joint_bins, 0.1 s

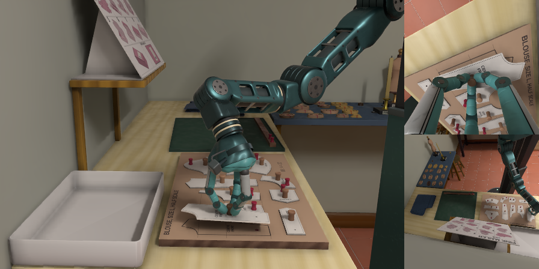R joints -94 48 49 40 -97 92, -26 530 68, 0 0 -100, 99 12 0, 8, tips 0 -12 152, 12 7 152, -10 6 152. Torso joints 673. Base. Camera -716 971 455, 85 -46 -27, -47 -88 0

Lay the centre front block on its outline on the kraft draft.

128 128 123 128 130 124 0 128 128 128 128 128 128 128 128 128 128 128 128 128
